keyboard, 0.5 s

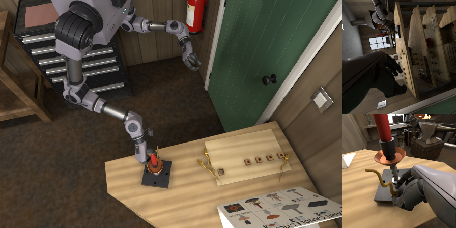R -90 1057 365, 62 78 -9, -34 16 -92, 12, tips 15 28 123, 22 66 126, 5 45 63, -12 43 56, -28 40 51. L 141 930 894, 75 54 -38, 44 1 90, 33, tips 15 -23 124, 23 -70 125, 5 -70 125, -11 -40 66, -27 -38 59. Base. Camera 1100, -1 85 52, 100 1 0

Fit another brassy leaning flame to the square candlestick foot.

R> a61 r49 s77 k2 e4 j5 x1 thumb 0 0 1 index -1 -1 0 middle 0 -1 10 ring 0 -2 8 little 0 -2 8
